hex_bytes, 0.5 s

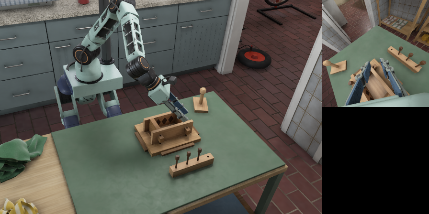R 144 839 997, 68 73 -4, -6 1 -100, 36. Base. Camera 1017, 4 63 78, 100 -6 0

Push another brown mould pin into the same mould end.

93BD409CC800800800BDC800800800
